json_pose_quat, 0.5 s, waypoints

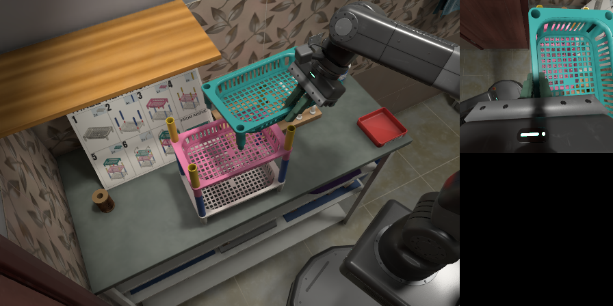R 438 71 399, 23 49 -84, 95 -31 8, 10. Camera 189 515 1000, 38 -40 -83, -74 -67 -2
{"arm": {"position": [0.438, 0.071, 0.399], "rotation": [0.131, -0.771, -0.572, -0.249], "gripper": 0.010}}

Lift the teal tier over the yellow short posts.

{"arm": {"position": [0.473, 0.140, 0.400], "rotation": [0.093, -0.787, -0.552, -0.259], "gripper": 0.001}}
